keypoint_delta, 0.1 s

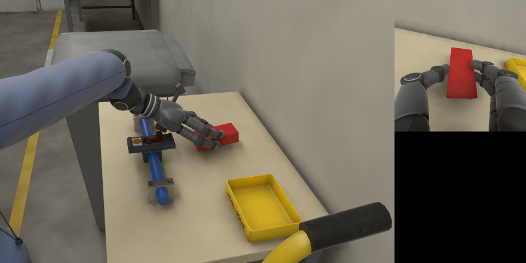R 66 550 819, 86 49 15, 25 -15 -96, 46, tips 0 -33 176, 15 32 177, -15 37 178. Base. Camera 1420, 3 56 83, 100 -5 0

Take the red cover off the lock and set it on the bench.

R500517500506495486499499514t500538484i500473491m500465488 B500500500
